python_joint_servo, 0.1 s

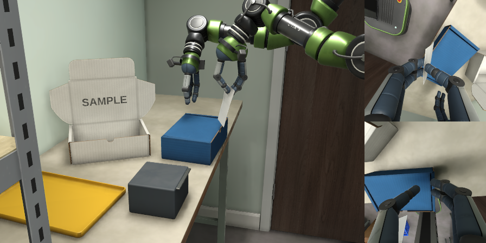R joints 11 29 65 44 -91 93, 657 -248 933, 3 6 -100, -21 -98 -7, 21, tips 0 -19 146, 12 19 146, -12 19 147. L joints -44 23 87 -33 -86 -127, 526 -121 1001, 1 -1 -100, 97 25 1, 0, tips 0 6 144, 12 -5 146, -12 -6 146. Torso joints 731. Base. Camera 561 958 1279, 9 -94 -33, -100 -10 0
right.servo_j([0.195, 0.514, 1.132, 0.767, -1.595, 1.620])
right.gripper.move(0.021)
right.move_thumb(0.000, -0.019, 0.146)
right.move_index(0.012, 0.019, 0.146)
right.move_middle(-0.012, 0.019, 0.147)
left.servo_j([-0.763, 0.400, 1.526, -0.579, -1.505, -2.209])
left.gripper.move(0.000)
left.move_thumb(0.000, 0.006, 0.144)
left.move_index(0.012, -0.005, 0.146)
left.move_middle(-0.012, -0.006, 0.146)
torso.move(0.731)
base.move(0.000, 0.000, 0.000)

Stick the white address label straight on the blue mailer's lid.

right.servo_j([0.180, 0.564, 1.094, 0.639, -1.643, 1.613])
right.move_thumb(0.000, -0.020, 0.146)
left.servo_j([-0.768, 0.429, 1.498, -0.660, -1.588, -2.033])
left.move_thumb(0.000, -0.010, 0.135)
left.move_index(0.012, 0.011, 0.138)
left.move_middle(-0.012, 0.010, 0.138)
